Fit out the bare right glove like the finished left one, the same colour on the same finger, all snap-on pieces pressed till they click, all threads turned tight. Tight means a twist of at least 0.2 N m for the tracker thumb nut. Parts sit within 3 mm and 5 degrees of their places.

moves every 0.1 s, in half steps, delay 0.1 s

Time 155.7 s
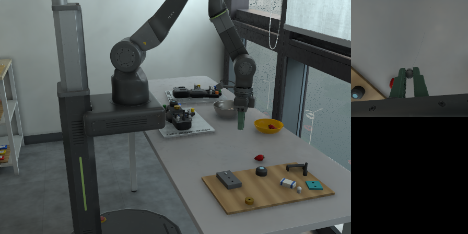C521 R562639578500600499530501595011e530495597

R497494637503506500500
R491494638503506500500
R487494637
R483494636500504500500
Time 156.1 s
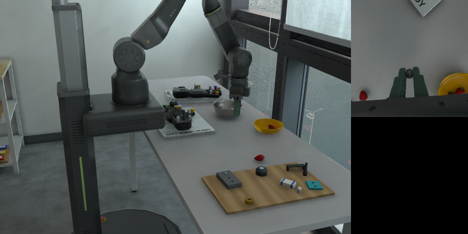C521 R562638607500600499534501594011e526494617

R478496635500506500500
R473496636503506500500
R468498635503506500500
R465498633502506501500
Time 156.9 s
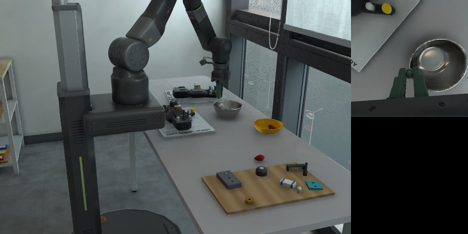C521 R549636664500600499542501591011e510495651

R441502624502504501500
R440500623502506501500
R436500620
R432502617502504501500
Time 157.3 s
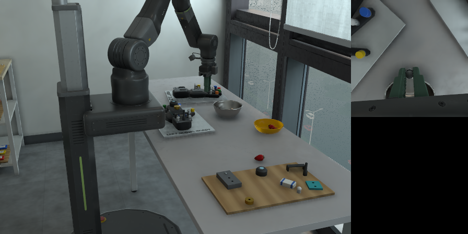C521 R537637691500600499545501589011e499498665

R426504615502504501500
R423504612503504500500
R421504611503504500500
R419506607500504500500
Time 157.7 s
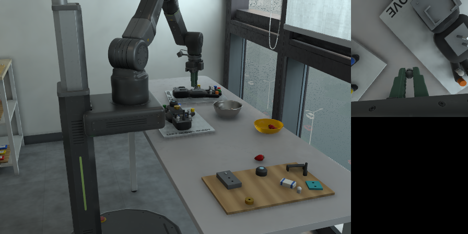C521 R521638716500600500548500588011e487503677

R421508601500504500500
R425508589502504501500
R440510570
R459512546502502501500
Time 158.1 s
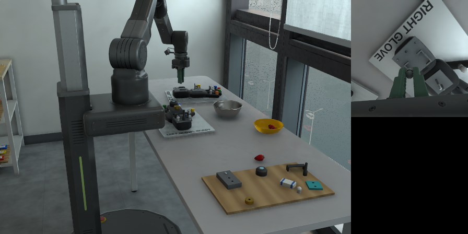C521 R505640738500600499551501586011e476510686

R475512526
R490506510
R497502500
hold
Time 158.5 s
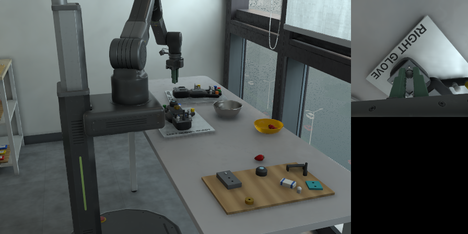C521 R499642745500600500551501586011e472514690

R500500497
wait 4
R500498497
R499498494
R501498493
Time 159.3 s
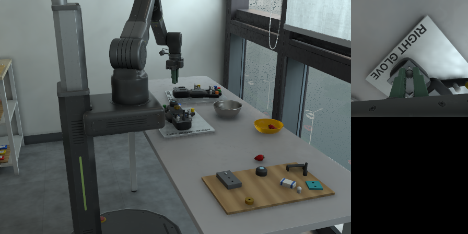C521 R499643745500600500551500586011e472514690

R501498496
hold
hold
R498512499
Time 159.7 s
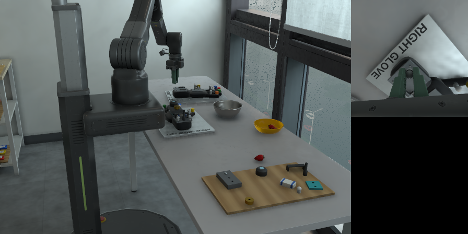C521 R499643745500600500551500586011e472514690

R500522500
R500522500
R501516498501502498500
R500518497
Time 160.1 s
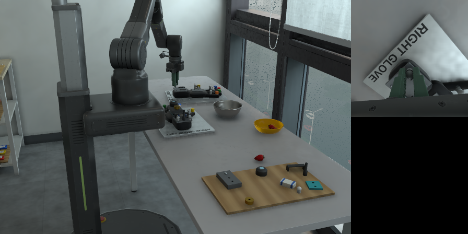C521 R499647745500600500551500586011e473516691

R498522496500500500500
R498522499
R500526497
hold
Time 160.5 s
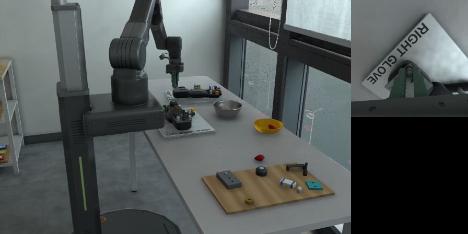C521 R499648745500600500552500586012e473518693

R500524497
R500510497
R500498497
R500494497
hold
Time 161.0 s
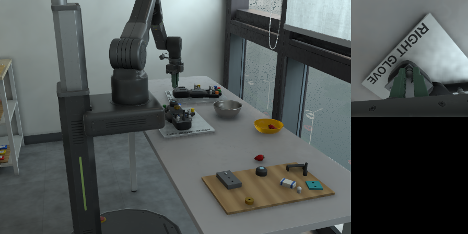C521 R499648745500600500552500586011e473518692

hold
R500494497500500500512
hold
hold
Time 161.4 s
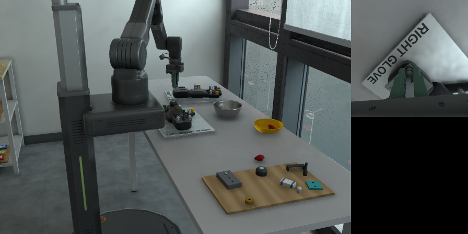C521 R499648745500600500552500586011e473518692

hold
hold
hold
R501486496
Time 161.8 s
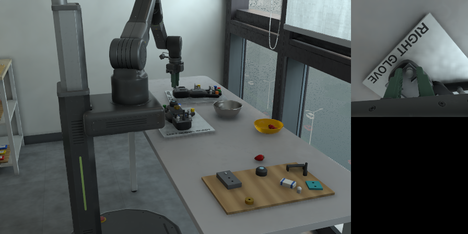C521 R499648745500600500552500586023e473517692

R503460492
R519446469
R544456430
R564472398
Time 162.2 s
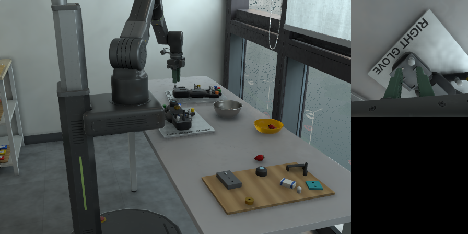C521 R502640741500600500552500586023e473512688

R573482384
R572488381
R571494380
R569496379
